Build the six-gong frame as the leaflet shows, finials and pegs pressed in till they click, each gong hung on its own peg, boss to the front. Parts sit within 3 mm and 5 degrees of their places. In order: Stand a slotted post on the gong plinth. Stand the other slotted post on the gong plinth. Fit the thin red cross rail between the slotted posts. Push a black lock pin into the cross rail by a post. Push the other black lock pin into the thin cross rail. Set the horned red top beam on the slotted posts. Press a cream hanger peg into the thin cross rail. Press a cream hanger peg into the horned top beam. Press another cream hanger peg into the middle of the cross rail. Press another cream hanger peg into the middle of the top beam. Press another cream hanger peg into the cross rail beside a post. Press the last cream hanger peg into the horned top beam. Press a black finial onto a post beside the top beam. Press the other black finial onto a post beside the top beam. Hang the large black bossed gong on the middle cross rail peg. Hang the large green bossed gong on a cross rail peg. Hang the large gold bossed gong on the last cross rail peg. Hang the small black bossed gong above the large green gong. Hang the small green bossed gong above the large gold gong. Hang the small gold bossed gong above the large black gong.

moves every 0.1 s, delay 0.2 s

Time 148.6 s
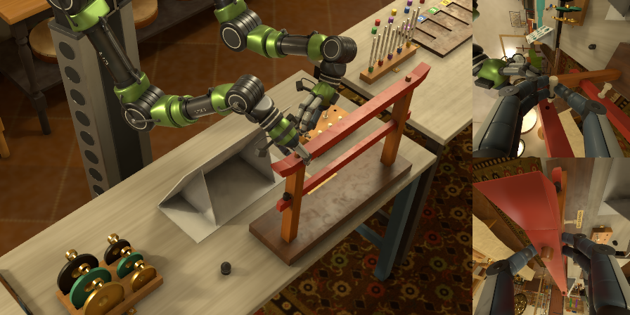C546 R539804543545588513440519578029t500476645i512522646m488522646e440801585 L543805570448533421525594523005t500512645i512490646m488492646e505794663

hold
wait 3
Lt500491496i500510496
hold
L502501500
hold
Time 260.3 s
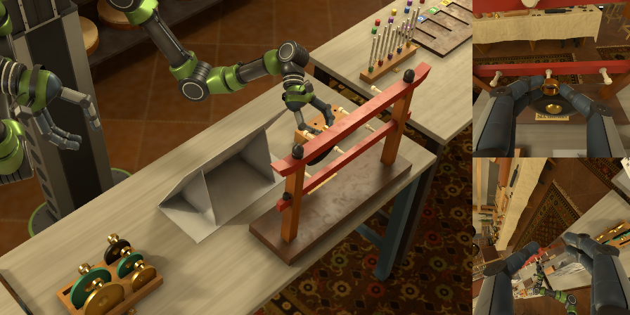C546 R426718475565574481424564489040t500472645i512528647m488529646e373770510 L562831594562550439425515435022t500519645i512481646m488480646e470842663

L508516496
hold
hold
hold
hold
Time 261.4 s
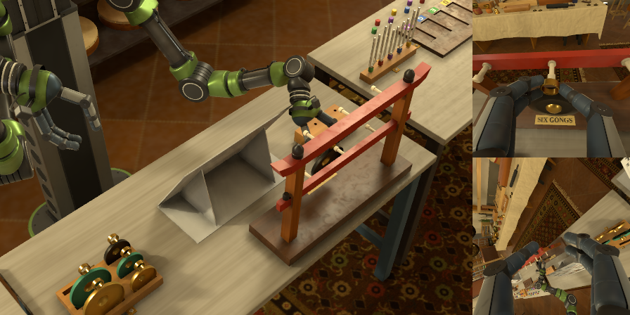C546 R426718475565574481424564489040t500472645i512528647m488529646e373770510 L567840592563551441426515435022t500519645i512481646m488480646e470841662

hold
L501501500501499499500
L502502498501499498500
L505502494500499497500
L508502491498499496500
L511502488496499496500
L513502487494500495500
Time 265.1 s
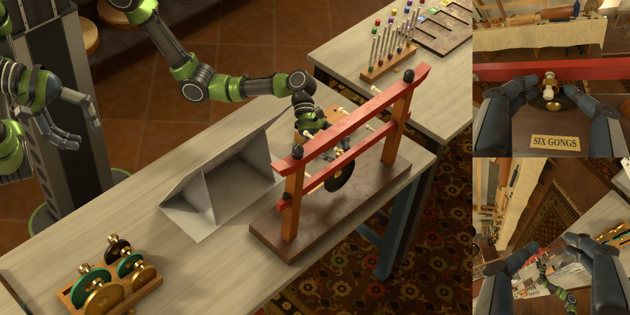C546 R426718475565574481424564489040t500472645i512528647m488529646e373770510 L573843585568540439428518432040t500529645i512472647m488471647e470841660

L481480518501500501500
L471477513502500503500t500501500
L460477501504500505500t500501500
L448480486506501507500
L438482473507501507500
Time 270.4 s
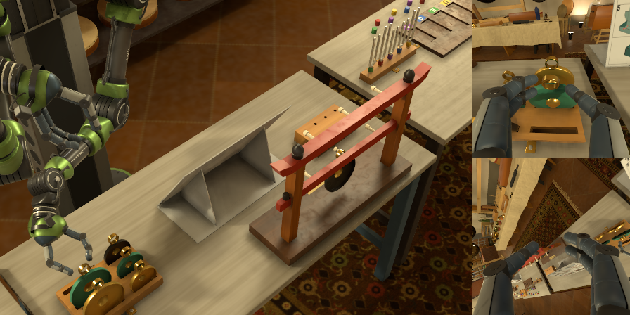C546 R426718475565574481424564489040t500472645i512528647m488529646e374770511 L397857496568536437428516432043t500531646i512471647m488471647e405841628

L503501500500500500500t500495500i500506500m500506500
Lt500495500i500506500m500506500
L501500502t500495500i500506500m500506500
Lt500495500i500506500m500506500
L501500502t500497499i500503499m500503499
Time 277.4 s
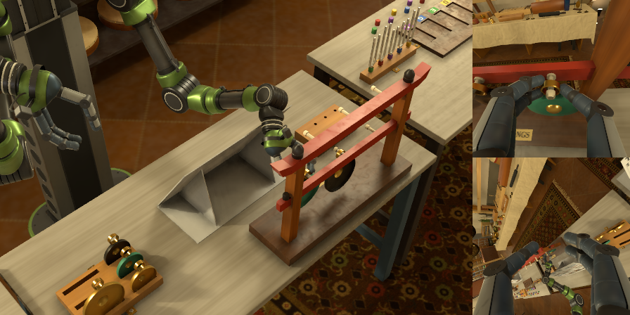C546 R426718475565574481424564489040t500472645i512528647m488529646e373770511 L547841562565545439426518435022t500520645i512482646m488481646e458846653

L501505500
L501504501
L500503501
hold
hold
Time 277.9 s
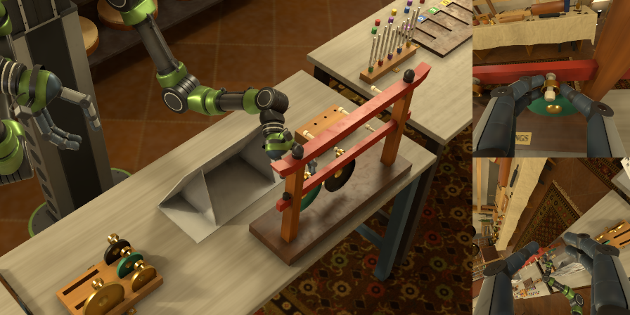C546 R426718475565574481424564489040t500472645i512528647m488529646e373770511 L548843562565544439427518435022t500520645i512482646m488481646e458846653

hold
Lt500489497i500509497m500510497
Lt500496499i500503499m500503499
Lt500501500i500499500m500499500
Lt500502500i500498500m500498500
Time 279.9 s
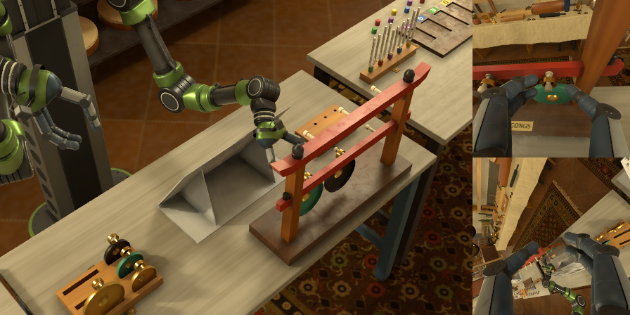C546 R426718476565574481424564489040t500472645i512528647m488529646e373770511 L540835566565547440427518434043t500531645i512471647m488471647e455847655

L429491459507499504500
L428493455506499503500
L428495453504499501500
L429497452503500499500
L429499452502500498500
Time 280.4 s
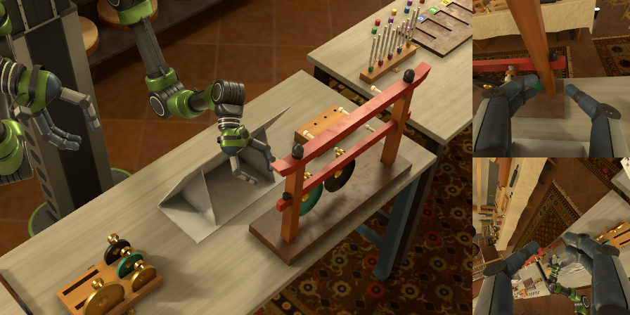C546 R426718475565574481424564489040t500472645i512528647m488529646e373770511 L513831551564556447428520434043t500531645i512471647m488471647e448848649

L428501452500501497500
L427503454498501496500
L426505455496501495500
L425509458495501494500
L424512461493501493500
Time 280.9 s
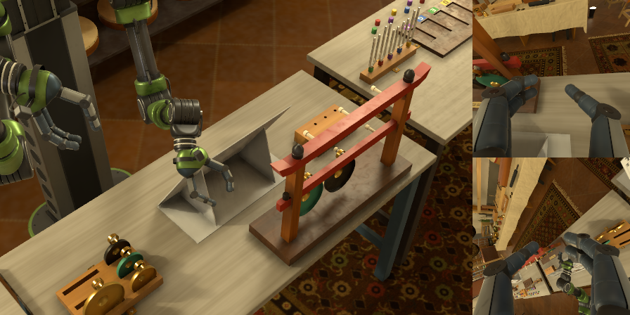C546 R426718475565574481424564489040t500472645i512528647m488529646e373770511 L488831534566555449429524434043t500531645i512471647m488471647e438848641

L423515465491502494500
L422517468490502494500
L421520471490502495500
L421522473491502495500
L420524475491501496500
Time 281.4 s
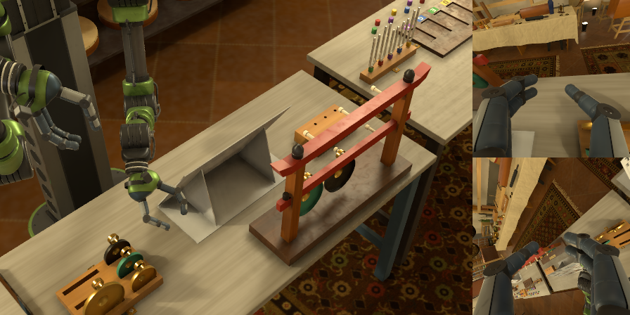C546 R426718475565574481424564489040t500472645i512528647m488529646e373770511 L456835516570543443430524432043t500531645i512471647m488471647e427848639

L420525475492501497500
L420526476492501497500
L422526476493501497500
L426527476494502498500
L432526475494502498500
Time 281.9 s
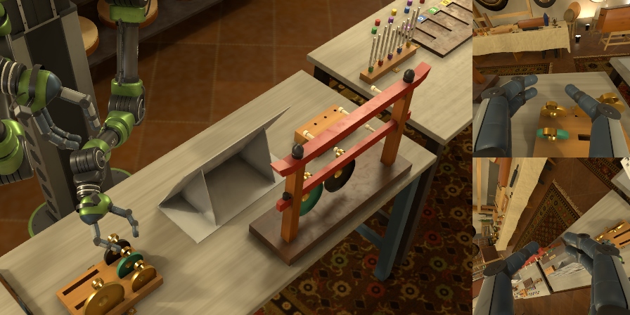C546 R426718475565574481424564489040t500472645i512528647m488529646e373770511 L425845505572533439431520430043t500531645i512471647m488471647e416847637

L446524476495503499500
L461521477495504499500
L481515481
L496510486
L503505492
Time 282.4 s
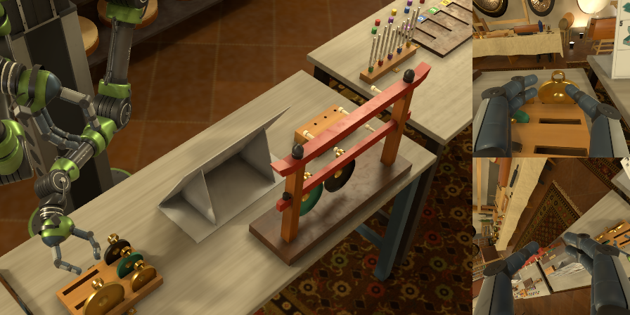C546 R426718475565574481424564489040t500472645i512528647m488529646e374770511 L402854494571526435430517431043t500531645i512471647m488471647e406841628

L505503496
hold
hold
hold
hold
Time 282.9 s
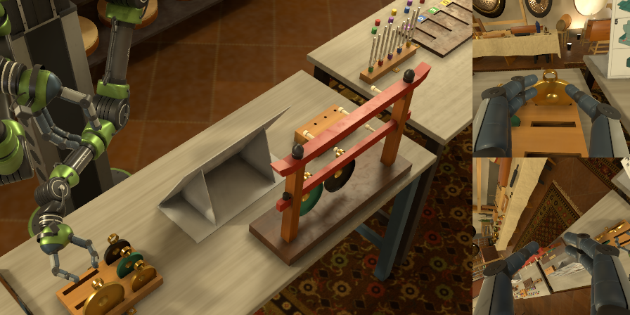C546 R426718476565574481424564489040t500472645i512528647m488529646e374770511 L402856491570526433429516431043t500531645i512471647m488471647e406839625

hold
hold
L502499503
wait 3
L505500499
L508501495
L514503491
L517505488
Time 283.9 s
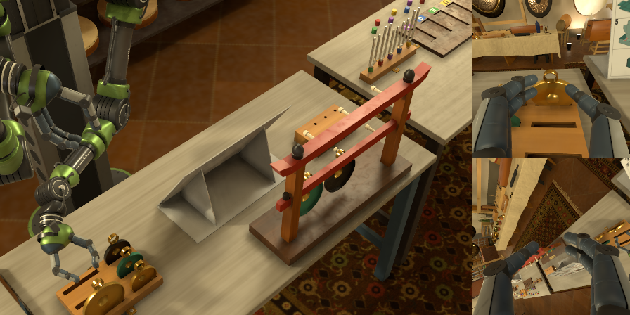C546 R426718476565574481424564489040t500472645i512528647m488529646e374770511 L402856491570526433429516432043t500531645i512471647m488471647e406839625

L520506486500500501500
L520505486
L515503490
L509502496
hold
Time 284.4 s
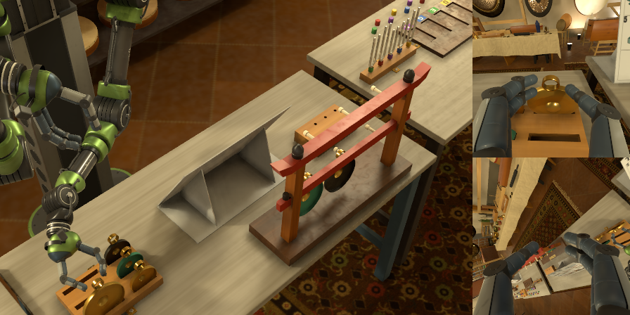C546 R426718475565574481424564489040t500472645i512528647m488529646e374770511 L409858485570526433429515431043t500531645i512471647m488471647e407837621

Lt500496500i500504500m500504500
Li500505500m500505500
Lt500495500m500505500
Lt500496500i500505500m500505500
Lt500496500i500505500m500505500
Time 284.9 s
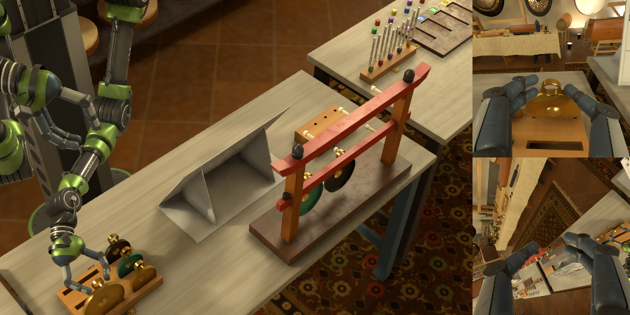C546 R426718476565574481424564489040t500472645i512528647m488529646e374770511 L410859483570526433429515431040t500529645i512472647m488472647e408836620

Lt500496500i500505500m500505500
Lt500496500i500505500m500505500
Lt500496500i500505500m500505500
Lt500501500i500505500m500501500
Lt500497499i500502499m500503499
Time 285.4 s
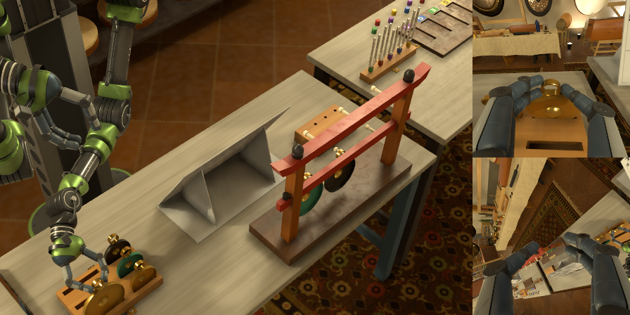C546 R426718475565574481424564489040t500472645i512528647m488529646e374770511 L410859483570526433429515432026t500523645i512480647m488480647e408836620

Lt500490497i500506498m500507498
Lt500484494i500509496m500511496
Lt500483494i500511496m500512496
Li500512496m500513495
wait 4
L500499502
hold
hold
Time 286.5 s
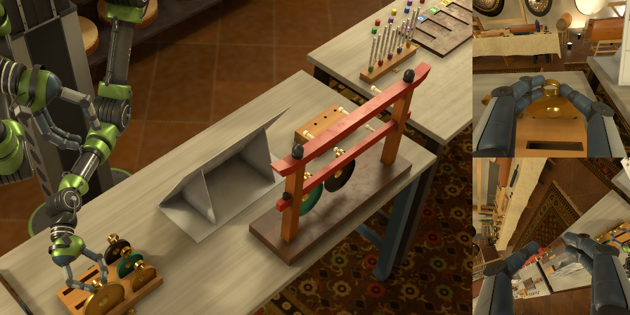C546 R426718475565574481424564489040t500472645i512528647m488529646e374770511 L411859483570526433429515431022t500520645i512482646m488481646e408836620

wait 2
L501493503
L501486503
L501477502
L501470502
L502464504
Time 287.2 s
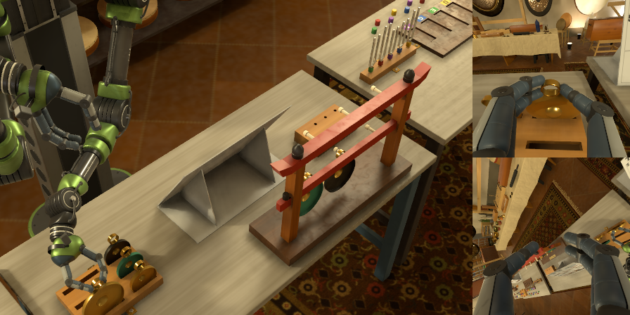C546 R426718475565574481424564489040t500472645i512528647m488529646e374770511 L410858483570526433429515432022t500520645i512482646m488481646e408836619

L504460507
L510454515500500501500
L519449524501500502500
L530446535502500503500
L540446544502500503500
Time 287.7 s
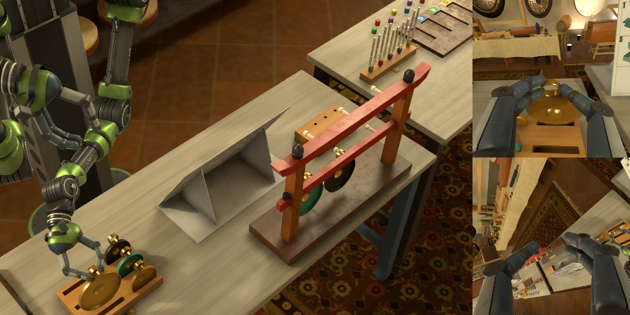C546 R426718475565574481424564489040t500472645i512528647m488529646e374770511 L411844484570527433429515432022t500520645i512482646m488481646e408837620

L550450550502500503500
L556455553502500503500
L562462555502500503500
L565468555502499503500
L568473555502499503500
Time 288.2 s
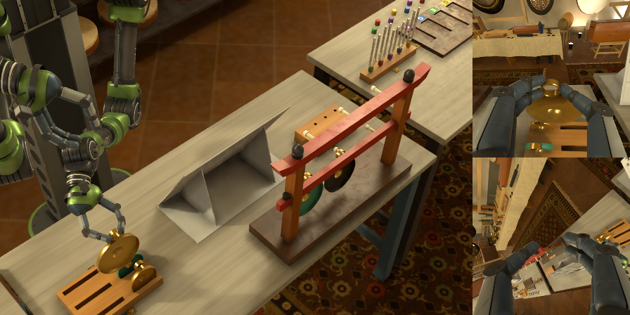C546 R426718476565574481424564489040t500472645i512528647m488529646e374770511 L426824500568531434428514432022t500520645i512482646m488481646e415843629

L570478554502499502500
L572482553502499502500
L574486552502499502500
L574489552
L575491552502499502500
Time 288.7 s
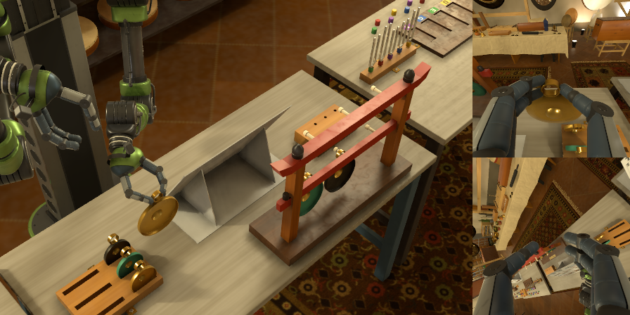C546 R426718475565574481424564489040t500472645i512528647m488529646e373770511 L451813521567536434427513433022t500520645i512482646m488481646e425848638

L575494552
L575496551
L575499551501500501500
L575500551
L575501551
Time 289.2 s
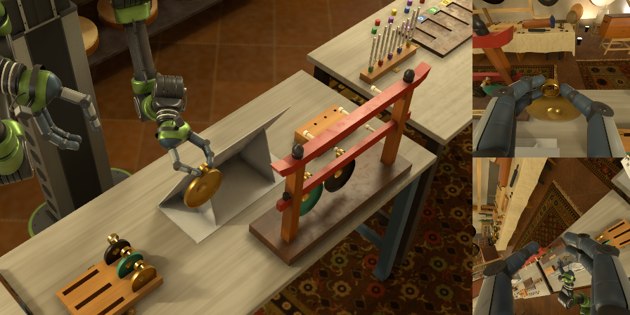C546 R426718475565574481424564489040t500472645i512528647m488529646e373770511 L477810539566538435427512433022t500520645i512482646m488481646e435850646

L575504551
L575506550
L574508551
L574510551500500499500
L573512552
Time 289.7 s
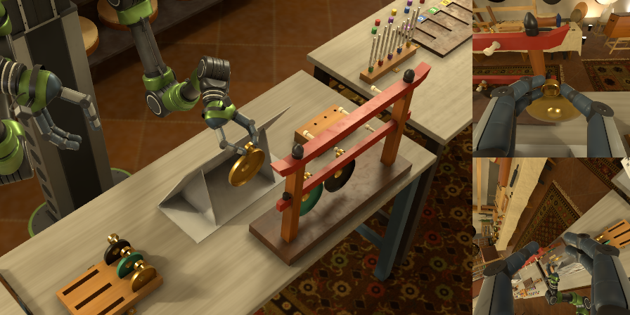C546 R426718475565574481424564489040t500472645i512528647m488529646e373770511 L509810560565539435427512433022t500520645i512482646m488481646e446850653

L572515552
L571517553499500498500
L570520553
L570522553499500498500
L569526553499500498500
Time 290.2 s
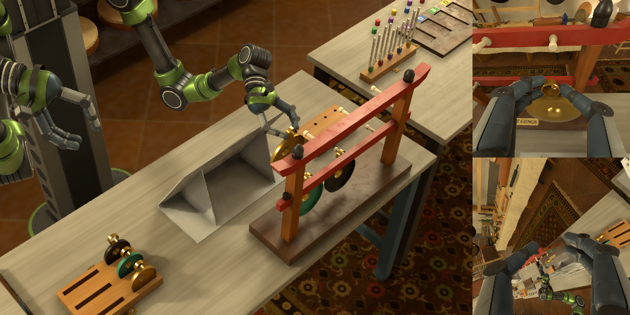C546 R426718475565574481424564489040t500472645i512528647m488529646e373770511 L538815580565538435426513434022t500520645i512482646m488481646e456848660

L568528553499500498500
L566532553499500498500
L564534552499500498500
L562537549499500497500
L558537544
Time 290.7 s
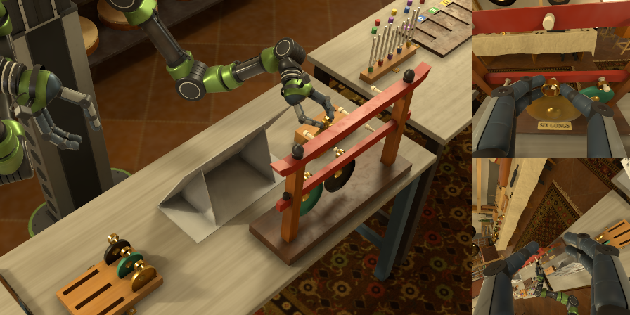C546 R426718475565574481424564489040t500472645i512528647m488529646e373770510 L564825600566535434426514434022t500520645i512482646m488481646e468843667

L552534534499499498500
L544529522
L533520509
L522511499500500499500
L513505496
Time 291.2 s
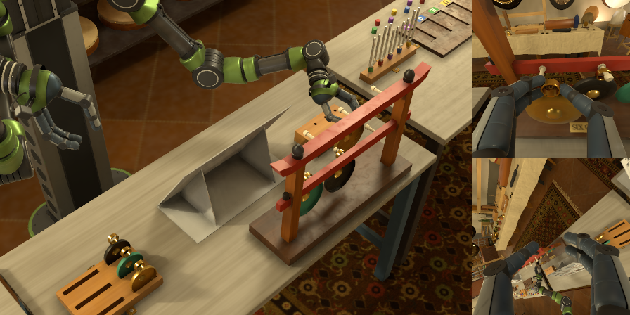C546 R426718476565574481424564489040t500472645i512528647m488529646e373770510 L586838616567532433427515434022t500520645i512482646m488481646e480836672

L508502496
hold
hold
hold
hold
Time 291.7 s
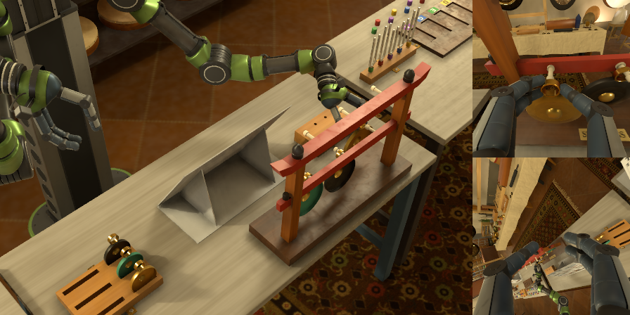C546 R426718475565574481424564489040t500472645i512528647m488529646e373770510 L592841615567532433427516434022t500520645i512482646m488481646e485832672

L503502499499499499500
L506502497498498498500
L509503494498498498500
L512502491
L513501488
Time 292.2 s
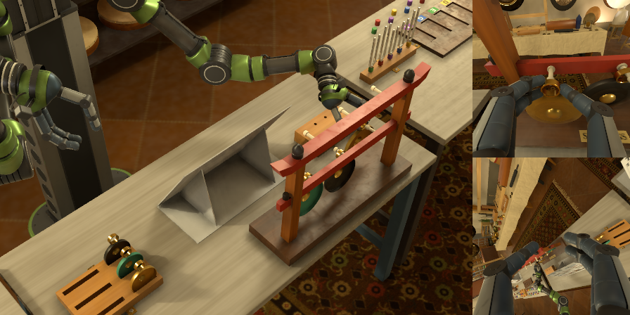C546 R426718475565574481424564489040t500472645i512528647m488529646e373770510 L593841614568531433427516433022t500520645i512482646m488481646e485832672

L513501488
L512501489
L510502491
L507504494
L505505497
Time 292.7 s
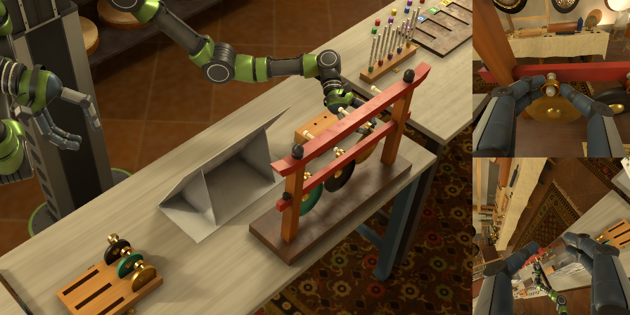C546 R426718475565574481424564489040t500472645i512528647m488529646e373770510 L597841610569529434428516432022t500520645i512482646m488481646e488829670

L503507499
L503506500
L502505501
hold
hold
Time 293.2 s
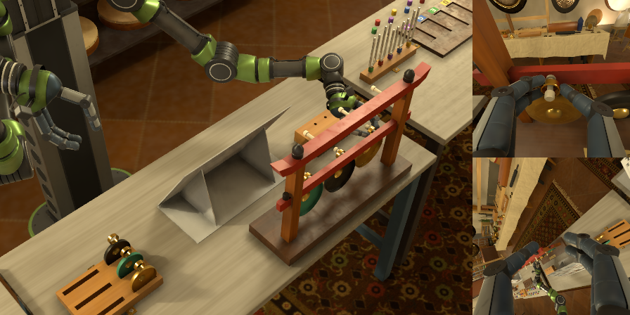C546 R426718475565574481424564489040t500472645i512528647m488529646e373770510 L599843608569529434428516432022t500520645i512482646m488481646e490827669

hold
L501502501t500493498i500506498m500507498
Lt500499500i500501500m500501500
Lt500502500i500498500m500498500
Lt500502500i500497500m500497500
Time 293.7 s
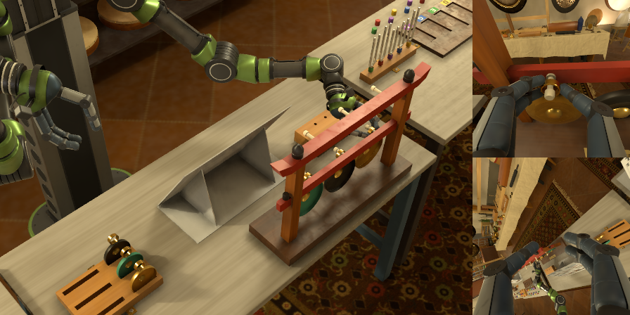C546 R426718475565574481424564489040t500472645i512528647m488529646e373770510 L599843608569529434428516432022t500521645i512482646m488481647e490827669

Lt500503500i500496500m500496500
Lt500507500i500492500m500492500
Lt500507500
Lt500504500i500494500
hold
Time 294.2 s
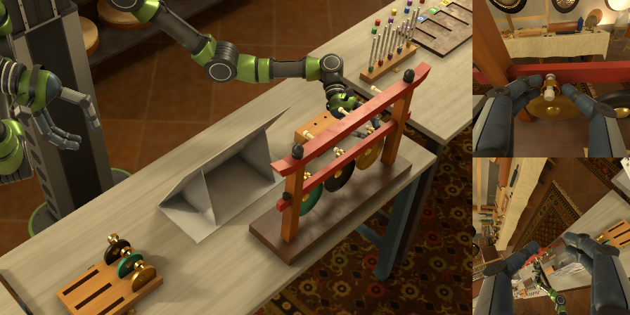C546 R426718475565574481424564489040t500472645i512528647m488529646e373770510 L599843608569529434428516432031t500525645i512477647m488477647e490827669

hold
L499501504
L494498509
L486495516t500501500i500499500m500499500
L477491522
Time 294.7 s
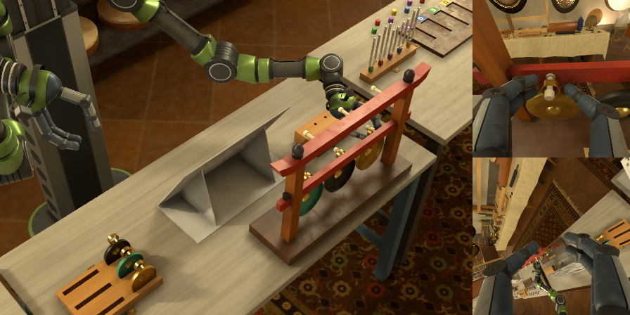C546 R426718475565574481424564489040t500472645i512528647m488529646e373770510 L599843608569529434428516432041t500529645i512472647m488471647e490827669

L467483520
L457475512499501499500
L448466500498501499500
L440461489498502499500
L436458480498503499500
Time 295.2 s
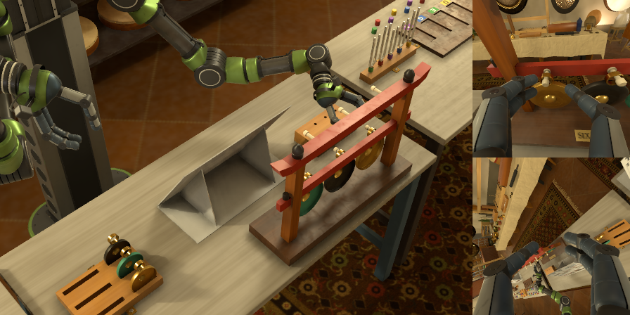C546 R426718476565574481424564489040t500472645i512528647m488529646e373770510 L587837614569529434428516432042t500530645i512471647m488471647e481835672

L434459473498503499500
L433461469497503499500
L432464467497503500500
L431467465497503500500
L430470464497503499500
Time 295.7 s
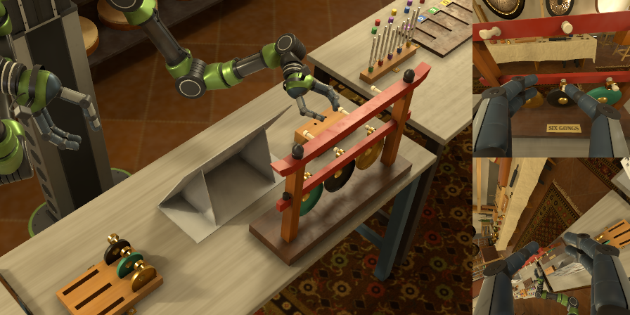C546 R426718475565574481424564489040t500472645i512528647m488529646e373770510 L562821605568527432427515433042t500530645i512471647m488471647e466845670

L429475463497503499500
L428480463497503499500
L427485463
L426490463498502499500
L424496464498502499500
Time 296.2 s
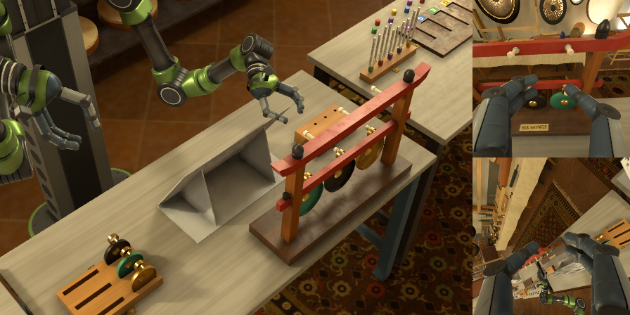C546 R426718475565574481424564489040t500472645i512528647m488529646e373770511 L537810591566524429425514435042t500530645i512471647m488471647e452850666

L424501465497502499500
L423506467
L423511468497501498500
L423516470
L424520472498501498500
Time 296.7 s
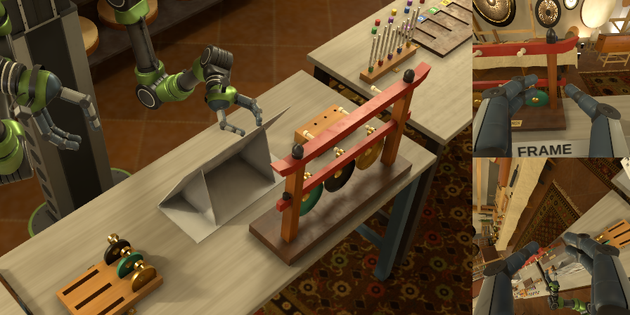C546 R426718475565574481424564489040t500472645i512528647m488529646e373770511 L504809574565521427424513436042t500530645i512471647m488471647e435854667

L425524474498501498500
L425528475
L425531476498500498500
L426534477
L427537478
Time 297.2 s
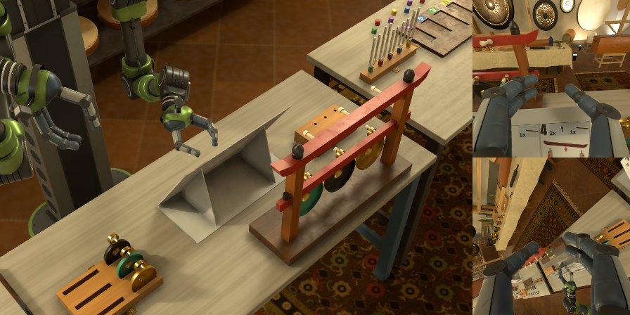C546 R426718475565574481424564489040t500472645i512528647m488529646e373770511 L478816563566518427425513435042t500530645i512471647m488471647e421855678

L427539479499501498500
L428541480498501498500
L428543480498500498500
L430545481
L431546481499500498500
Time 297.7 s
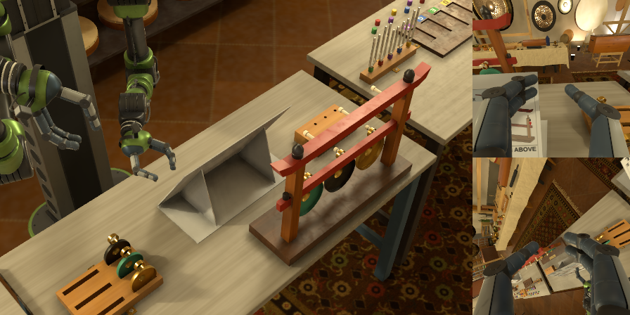C546 R426718476565574481424564489040t500472645i512528647m488529646e373770511 L446831553567516428426514434042t500530645i512471647m488471647e421855687

L432549482499500498500
L434551482
L437551482498499499500
L443551482498499499500
L453547481
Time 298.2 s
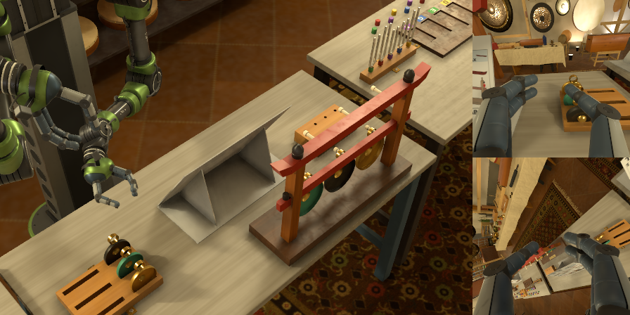C546 R426718475565574481424564489040t500472645i512528647m488529646e373770511 L419850545569513428427515433042t500530645i512471647m488471647e424855681

L466541481499500499500
L481531482
L494520484
L503510488
hold
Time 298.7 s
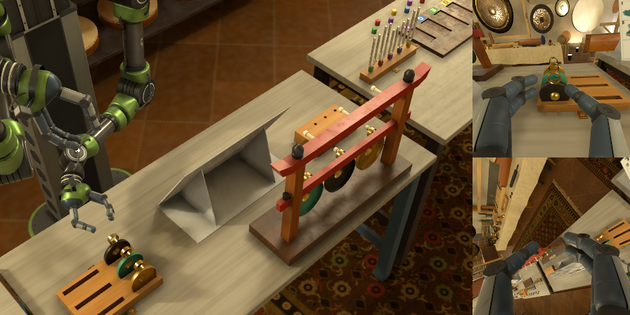C546 R426718475565574481424564489040t500472645i512528647m488529646e373770511 L404866537570511429428515432042t500530645i512471647m488471647e419855669

L504502497
hold
hold
hold
hold
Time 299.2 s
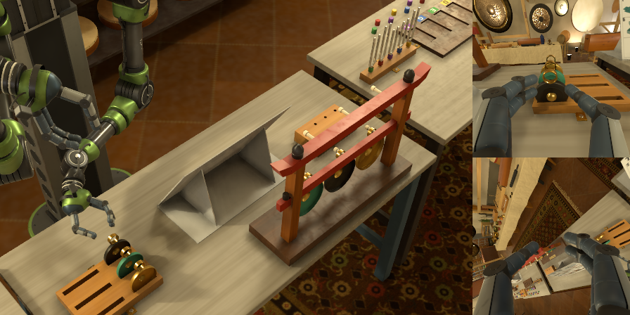C546 R426718476565574481424564489040t500472645i512528647m488529646e373770511 L405868534569511429428515432042t500530645i512471647m488471647e418855666

hold
L501501502
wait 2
L504502499
L508502495500500499500
L513503489
L516503485499500499500
L518503483
L519502483t500496500i500504500m500505500
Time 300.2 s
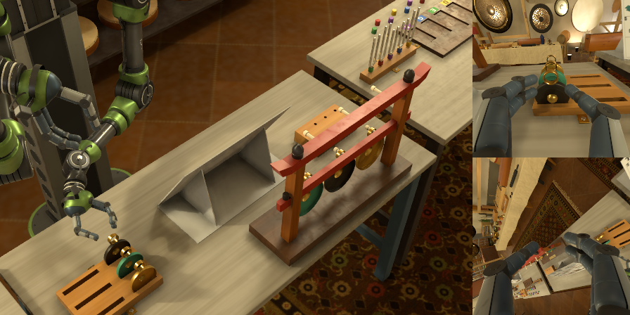C546 R426718476565574481424564489040t500472645i512528647m488529646e373770511 L407868532570511429428516432042t500530645i512471647m488471647e418855666

L514502488i500505500
Lt500496500i500505500m500506500
Lt500496500i500505500m500506500
Lt500496500i500505500m500506500
Lt500496500i500505500m500506500
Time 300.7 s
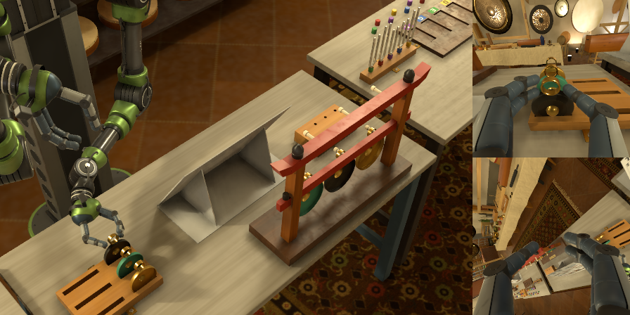C546 R426718475565574481424564489040t500472645i512528647m488529646e373770511 L413869526570510429428516432035t500527645i512475647m488475647e418854662

Lt500496500i500505500m500506500
Lt500496500i500505500m500506500
Lt500499500i500501500m500501500
Lt500494498i500505498m500505498
Lt500488495i500509496m500510496
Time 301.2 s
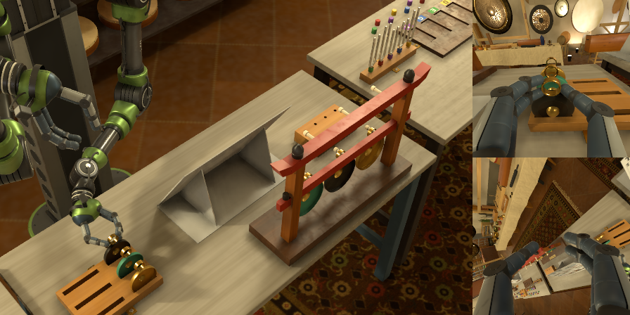C546 R426718476565574481424564489040t500472645i512528647m488529646e373770511 L413869526570510429428516432024t500522646i512480647m488482648e418854662

Lt500484494i500512496m500513495
L501499502
L501494502i500512496m500513495
L501488502
L500479501
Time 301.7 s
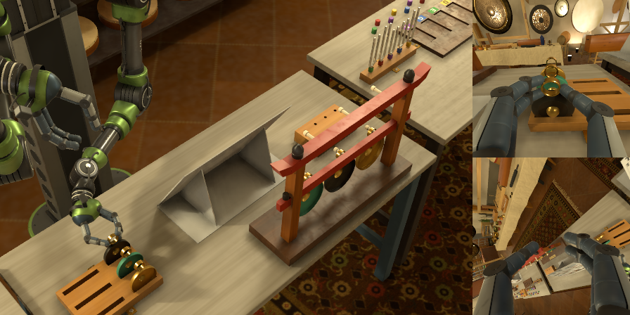C546 R426718475565574481424564489040t500472645i512528647m488529646e373770511 L413869526570510429428516432022t500521645i512481646m488483647e418854662

L500472501
L500467502
L502462503
L509455505
L517447508500499500500
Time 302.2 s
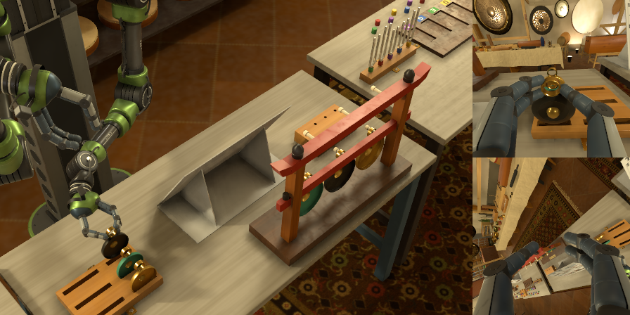C546 R426718476565574481424564489040t500472645i512528647m488529646e373770511 L413861526570510429428515432022t500521645i512481646m488483646e418854662

L531441512
L544439515
L557443516500499500500
L566448515
L572454514
